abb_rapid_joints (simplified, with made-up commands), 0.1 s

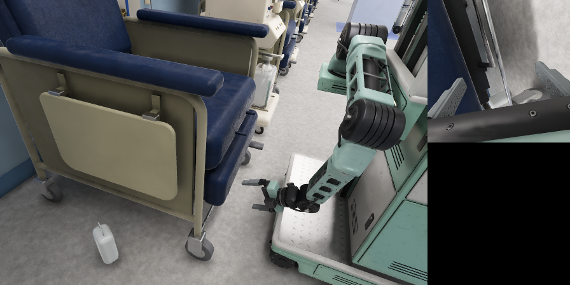R joints -95 99 -8 97 -85 51 104, 436 163 224, 87 -15 -47, -48 2 -88, 110. Torso joints 338. Camera 368 856 951, 26 -77 -59, -93 -36 6
MoveAbsJ [-95.4,98.9,-7.9,97.5,-84.5,51.0,104.1], v10, fine, tool0;
g_MoveTo 109.7;
Set_torso [337.8];

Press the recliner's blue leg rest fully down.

Stop;
